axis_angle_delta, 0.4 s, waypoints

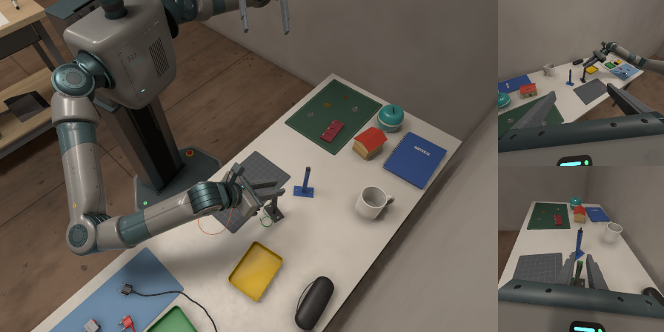R 693 -123 163, 36 74 -57, 90 -44 0, 26. L 427 265 378, 54 -70 -47, -68 -69 24, 128. Camera 907 -550 988, -33 45 -83, 84 54 -4

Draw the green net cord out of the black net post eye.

right position: 0.0 0.1 -0.1; gripper: 2.0
left rotation: 0.30 -0.95 -0.08 0.1
